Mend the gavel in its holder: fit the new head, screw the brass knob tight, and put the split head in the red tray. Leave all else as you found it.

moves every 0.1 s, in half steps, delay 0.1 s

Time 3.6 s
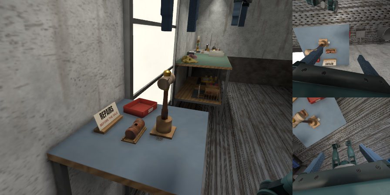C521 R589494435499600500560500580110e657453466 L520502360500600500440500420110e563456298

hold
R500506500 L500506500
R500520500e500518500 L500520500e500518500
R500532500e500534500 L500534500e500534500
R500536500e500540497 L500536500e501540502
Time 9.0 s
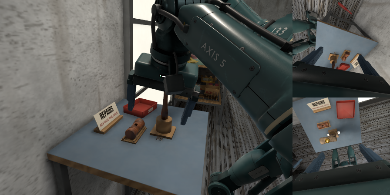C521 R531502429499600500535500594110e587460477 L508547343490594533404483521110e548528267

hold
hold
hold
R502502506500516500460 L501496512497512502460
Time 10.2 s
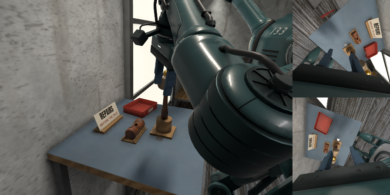C521 R535507442499600500600501507054e598456481 L513538370494598521475478594049e524521290

R516518543500610500500e527504522 L515470583484598515500e462426584
R515518542500610500500e519520534 L515470583484600512500e470428588
R515520542500612500500e516526536 L515472583483602511500e478434594
R515518542502612499500e519520534 L515472583485600507500e486438595
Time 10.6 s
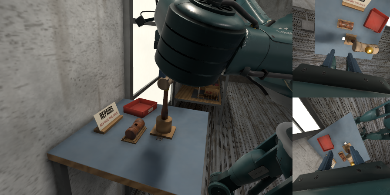C521 R539511450499600500574500432054e604456486 L516532387497599512547491588041e516505308

R518518542502612499500e519520531 L515472583487600506500e496440595
R516520543502612499500e522522531 L513472581487598503500e503448594
R515520542500612500500e520526532 L513474574488590501500e505468590
R515520542500612500500e520528532 L511480555492568499500e505486570
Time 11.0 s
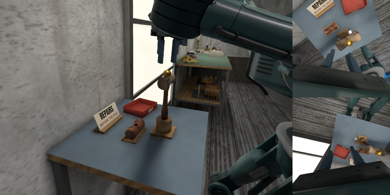C521 R542515459500600500501500400054e608461492 L519526405499600503593500536041e515492328

R515518542503612500500e521526529 L506488533496544498500e505494545
R517518540503612500500e521526527 L502494516500520500500
R517518540502612499500e521528527
R515518542500612500500e523524523 L500500500500500500500
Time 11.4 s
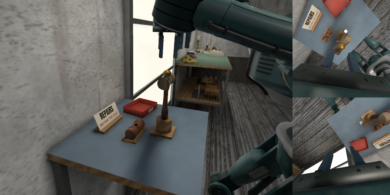C521 R546519468500600500428500431054e613466499 L520524411500600500600500509041e516490339

R515520542502610499500e521528524
R515518539502606499500e523524520
R514518537502600499500e521528519
R511512530501578502500e517522515
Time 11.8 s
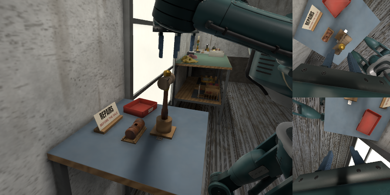C521 R549523477500600500400500503054e618472504 L520524411500600500600500509041e516490339

R508508519500552500500
R503504508500526500500
R501502502
hold
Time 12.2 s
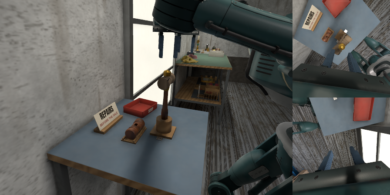C521 R550525480500600500406500535054e621475506 L520524411500600500600500509041e516490339

hold
L500520503
L500540503
L498552504
L498554504
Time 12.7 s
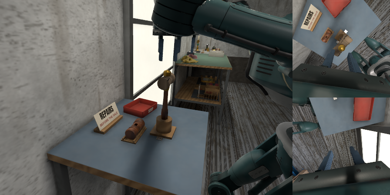C521 R550525480500600500406500535054e621475506 L520528412500600500600500509041e515492339

L498548501
L500538500500500500474
L500520500
L500506500
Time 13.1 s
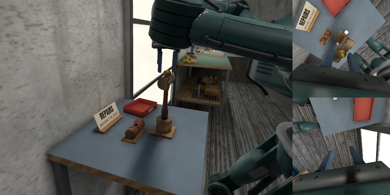C521 R550525480500600500406500535054e621475506 L520538412500600500600500509041e514498339

hold
hold
hold
hold
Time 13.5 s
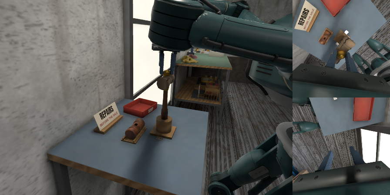C521 R550525480500600500406500535054e621475506 L520539412500600500600500509026e514498339

hold
L500500500500492500500
L500500500501450502500e502488496
L500500500501404502500
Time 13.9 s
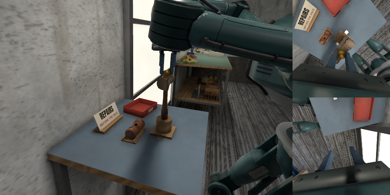C521 R550525480500600500406500535054e621475506 L520539412500600500599500511026e514498339

L500500500500382500500
L500500500500378500500e503484498
L500500500503378500500
L500500500503378500500
